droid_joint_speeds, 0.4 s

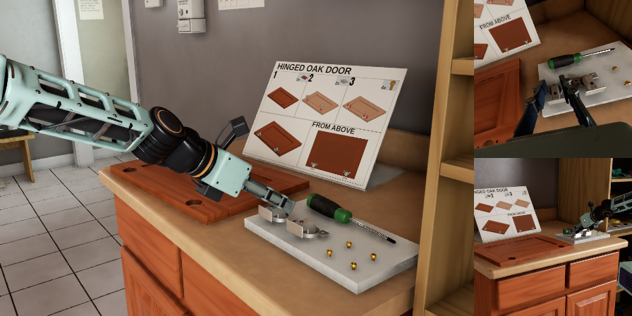R joints 39 76 62 82 61 -17 56, 821 40 59, 77 28 -57, 34 -94 0, 33. Torso joints 407. Base. Camera 583 -700 378, 21 93 -29, 97 -22 -3

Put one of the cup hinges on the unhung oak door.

[-0.03, 0.05, -0.01, -0.05, -0.04, 0.01, 0.00, 0.76, 0.000, 0.000, 0.000, 0.000]
